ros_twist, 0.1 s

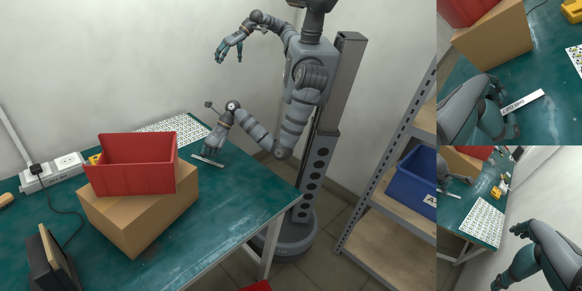R 356 -207 308, 17 -2 -99, 80 58 13, 96, tips 15 -12 123, 21 105 124, 4 106 125, -13 107 122, -28 104 102. L 409 183 38, 19 -8 -98, -39 -92 0, 20, tips 16 -23 107, 17 -71 108, 6 -44 74, -10 -40 67, -21 -39 59. Camera 286 1009 714, 8 -79 -60, -99 -11 1

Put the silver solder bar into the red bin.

right_twist: {linear: {x: 0.011, y: 0.009, z: -0.006}, angular: {x: 0.00, y: 0.00, z: 0.00}}
right_gripper: {position: 0.096}
right_thumb: {thumb_x: 0.000, thumb_y: 0.000, thumb_z: 0.000}
right_index: {index_x: 0.000, index_y: 0.000, index_z: 0.000}
right_middle: {middle_x: 0.000, middle_y: 0.000, middle_z: 0.000}
right_ring: {ring_x: 0.000, ring_y: 0.000, ring_z: 0.000}
right_little: {little_x: 0.000, little_y: 0.000, little_z: 0.000}
left_twist: {linear: {x: -0.003, y: 0.019, z: -0.002}, angular: {x: 0.00, y: 0.00, z: 0.00}}
left_gripper: {position: 0.020}
left_thumb: {thumb_x: 0.000, thumb_y: 0.000, thumb_z: 0.000}
left_index: {index_x: 0.000, index_y: 0.000, index_z: 0.000}
left_middle: {middle_x: 0.000, middle_y: 0.000, middle_z: 0.000}
left_ring: {ring_x: 0.000, ring_y: 0.000, ring_z: 0.000}
left_little: {little_x: 0.000, little_y: 0.000, little_z: 0.000}
